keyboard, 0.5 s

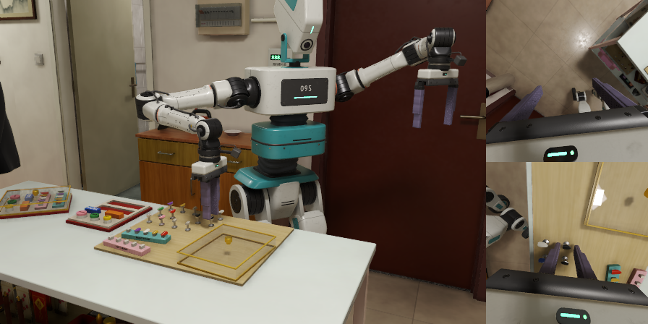R -97 485 1264, 0 100 0, -47 0 -88, 35. L 604 225 1389, 0 100 0, -90 0 -44, 128. Base. Camera 538, 0 25 97, 100 0 0

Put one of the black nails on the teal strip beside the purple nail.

R> f6 x17
